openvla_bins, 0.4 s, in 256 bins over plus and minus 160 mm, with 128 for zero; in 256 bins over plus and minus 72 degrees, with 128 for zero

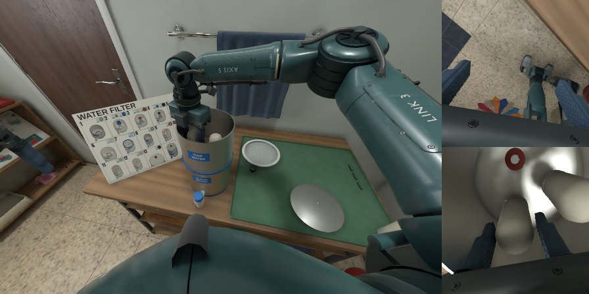R -86 -28 484, -1 70 71, 86 36 -35, 50. L -439 58 312, 0 71 71, 95 -22 23, 110. Base. Head -8 45. Camera 565, 0 -71 -70

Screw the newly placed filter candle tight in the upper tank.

128 127 128 129 65 65 116 128 128 128 128 128 128 255 128 128 128 128 128
